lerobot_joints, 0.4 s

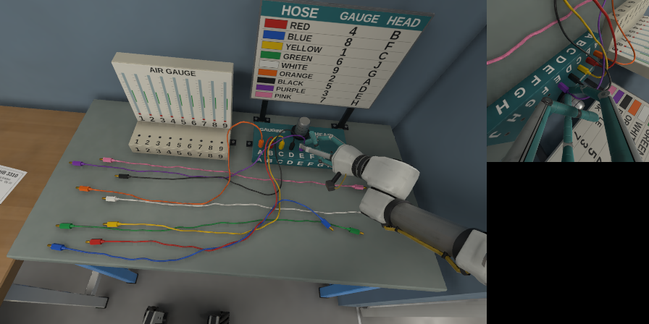R joints -55 121 12 94 52 20 44, 713 -393 76, 67 47 -57, 47 33 82, 35, tips 0 53 154, 7 5 201, -8 5 200. Torso joints 336. Base. Camera 236 -191 692, 54 -1 -84, 7 -100 6
{"j1.pos": -54.6, "j2.pos": 120.6, "j3.pos": 12.0, "j4.pos": 93.6, "j5.pos": 51.7, "j6.pos": 20.3, "j7.pos": 43.6, "grip.pos": 20, "thumb_x.pos": 0.0, "thumb_y.pos": 53.5, "thumb_z.pos": 154.0, "index_x.pos": 6.9, "index_y.pos": 4.5, "index_z.pos": 200.7, "middle_x.pos": -7.9, "middle_y.pos": 4.8, "middle_z.pos": 200.0, "t1.pos": 335.8, "forward.pos": 0.0, "left.pos": 0.0, "turn_left.pos": 0.0}

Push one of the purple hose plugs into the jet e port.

{"j1.pos": -54.5, "j2.pos": 120.6, "j3.pos": 12.0, "j4.pos": 93.7, "j5.pos": 51.7, "j6.pos": 20.2, "j7.pos": 43.6, "grip.pos": 27, "thumb_x.pos": 0.0, "thumb_y.pos": 53.6, "thumb_z.pos": 153.9, "index_x.pos": 16.9, "index_y.pos": 10.5, "index_z.pos": 200.7, "middle_x.pos": -18.0, "middle_y.pos": 10.8, "middle_z.pos": 199.9, "t1.pos": 336.0, "forward.pos": 0.0, "left.pos": 0.0, "turn_left.pos": 0.0}
